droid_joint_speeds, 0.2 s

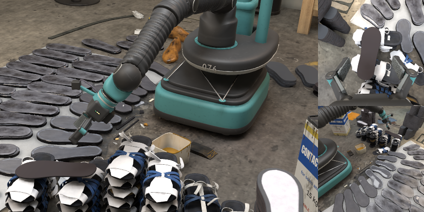R joints 2 74 43 -45 49 -88, 909 -151 272, 33 -54 -77, -91 -41 -10, 96. Torso joints 49. Camera 2061 568 1044, -83 -33 -44, -40 91 6

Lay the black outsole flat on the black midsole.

[0.00, 0.01, 0.00, -0.01, -0.01, 0.01, 0.00, -0.101]
